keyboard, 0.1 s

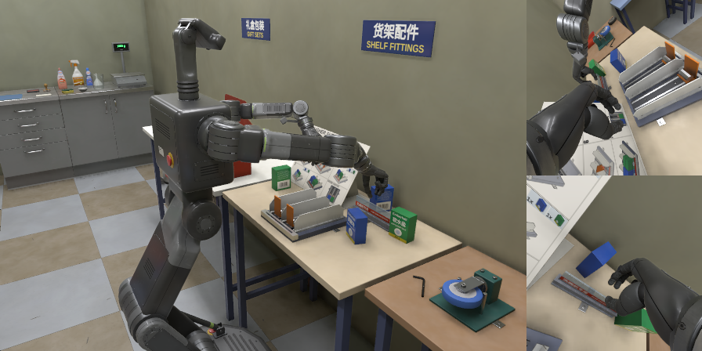R 421 669 1456, 11 99 -5, 87 -7 49, 22, tips 15 28 124, 23 65 125, 6 65 125, -10 40 66, -21 39 60. L 195 592 1624, 0 100 0, -53 0 85, 20, tips 15 -29 124, 24 -64 126, 6 -64 125, -10 -40 66, -22 -39 60. Base. Camera 786, -1 37 93, 100 2 0

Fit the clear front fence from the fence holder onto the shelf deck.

R> d1 f7 s1
